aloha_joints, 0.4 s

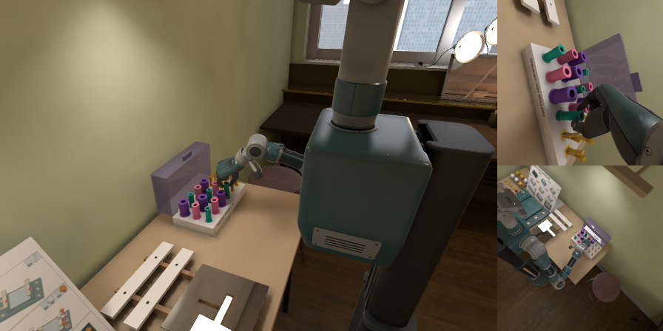R joints -11 40 11 121 39 -67 -29, 457 -330 105, 23 -33 -92, 83 56 0, 9, tips 15 30 125, 15 64 125, 7 44 66, -10 42 59, -21 40 54. Torso joints 756. Base. Camera 66 455 687, 31 -81 -49, -94 -35 -1
[-0.190, 0.693, 0.189, 2.114, 0.675, -1.161, -0.515, 0.09, 0.015, 0.030, 0.125, 0.015, 0.064, 0.125, 0.007, 0.044, 0.066, -0.010, 0.042, 0.059, -0.021, 0.040, 0.054, 0.756, 0.000, 0.000, 0.000]

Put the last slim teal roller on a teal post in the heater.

[-0.204, 0.681, 0.181, 2.099, 0.662, -1.133, -0.525, 0.15, 0.015, 0.026, 0.125, 0.015, 0.067, 0.125, 0.007, 0.045, 0.066, -0.010, 0.042, 0.059, -0.021, 0.040, 0.054, 0.756, 0.000, 0.000, 0.000]
